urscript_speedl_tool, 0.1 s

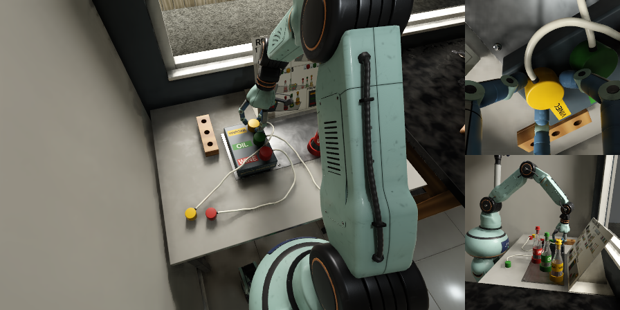R 78 624 509, -16 97 -21, -63 -26 -73, 42, tips 0 -28 145, 27 15 145, -25 14 146. Base. Head -17 59. Camera 698, 0 86 52, 100 0 0

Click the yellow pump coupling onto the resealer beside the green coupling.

speedl(in_tool([0.007, 0.027, -0.077, 0.00, 0.00, 0.00]), a=5)
rq_move(178)
set_thumb([0.000, 0.000, 0.000])
set_index([0.000, 0.000, 0.000])
set_middle([0.000, 0.000, 0.000])
set_base([0.000, 0.000, 0.00])
set_head([0.00, 0.00])
